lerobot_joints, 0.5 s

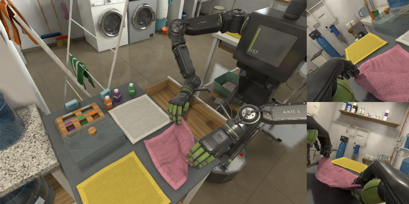R joints 81 35 -122 103 154 53 -37, 565 -55 908, 51 45 -74, 82 1 57, 0, tips 15 39 124, 22 50 126, 5 48 126, -12 46 122, -28 49 109. L joints 96 30 -120 89 37 -39 94, 626 106 926, 20 -13 -97, -98 7 -21, 69, tips 15 -4 124, 21 -88 125, 4 -89 125, -12 -90 121, -27 -88 110. Torso joints 448. Base. Camera 982 231 1495, -48 -53 -70, -78 62 6
{"right_j1.pos": 81.0, "right_j2.pos": 34.8, "right_j3.pos": -121.6, "right_j4.pos": 103.3, "right_j5.pos": 153.8, "right_j6.pos": 52.6, "right_j7.pos": -36.5, "right_grip.pos": 0, "right_thumb_x.pos": 15.2, "right_thumb_y.pos": 39.0, "right_thumb_z.pos": 124.4, "right_index_x.pos": 22.3, "right_index_y.pos": 50.2, "right_index_z.pos": 125.7, "right_middle_x.pos": 5.0, "right_middle_y.pos": 48.3, "right_middle_z.pos": 126.3, "right_ring_x.pos": -12.2, "right_ring_y.pos": 46.4, "right_ring_z.pos": 121.9, "right_little_x.pos": -27.8, "right_little_y.pos": 48.9, "right_little_z.pos": 109.3, "left_j1.pos": 95.8, "left_j2.pos": 29.9, "left_j3.pos": -120.1, "left_j4.pos": 89.4, "left_j5.pos": 37.3, "left_j6.pos": -39.5, "left_j7.pos": 93.5, "left_grip.pos": 72, "left_thumb_x.pos": 15.2, "left_thumb_y.pos": -4.5, "left_thumb_z.pos": 124.3, "left_index_x.pos": 20.6, "left_index_y.pos": -87.7, "left_index_z.pos": 125.3, "left_middle_x.pos": 3.7, "left_middle_y.pos": -89.3, "left_middle_z.pos": 125.4, "left_ring_x.pos": -12.4, "left_ring_y.pos": -89.5, "left_ring_z.pos": 121.3, "left_little_x.pos": -27.0, "left_little_y.pos": -87.9, "left_little_z.pos": 109.5, "t1.pos": 448.2, "forward.pos": 0.0, "left.pos": 0.0, "turn_left.pos": 0.0}

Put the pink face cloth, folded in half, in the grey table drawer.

{"right_j1.pos": 81.0, "right_j2.pos": 34.8, "right_j3.pos": -121.6, "right_j4.pos": 103.3, "right_j5.pos": 153.8, "right_j6.pos": 52.5, "right_j7.pos": -36.6, "right_grip.pos": 0, "right_thumb_x.pos": 20.2, "right_thumb_y.pos": 76.4, "right_thumb_z.pos": 104.4, "right_index_x.pos": 18.0, "right_index_y.pos": 28.0, "right_index_z.pos": 114.5, "right_middle_x.pos": 5.2, "right_middle_y.pos": 36.9, "right_middle_z.pos": 119.4, "right_ring_x.pos": -12.2, "right_ring_y.pos": 46.4, "right_ring_z.pos": 121.9, "right_little_x.pos": -27.8, "right_little_y.pos": 49.4, "right_little_z.pos": 109.3, "left_j1.pos": 100.9, "left_j2.pos": 31.0, "left_j3.pos": -120.7, "left_j4.pos": 92.9, "left_j5.pos": 47.1, "left_j6.pos": -41.3, "left_j7.pos": 88.4, "left_grip.pos": 73, "left_thumb_x.pos": 15.2, "left_thumb_y.pos": -4.5, "left_thumb_z.pos": 124.3, "left_index_x.pos": 20.6, "left_index_y.pos": -89.7, "left_index_z.pos": 125.3, "left_middle_x.pos": 4.0, "left_middle_y.pos": -89.2, "left_middle_z.pos": 125.1, "left_ring_x.pos": -12.3, "left_ring_y.pos": -89.6, "left_ring_z.pos": 121.3, "left_little_x.pos": -27.2, "left_little_y.pos": -90.8, "left_little_z.pos": 108.1, "t1.pos": 448.2, "forward.pos": -0.1, "left.pos": 0.0, "turn_left.pos": 0.0}
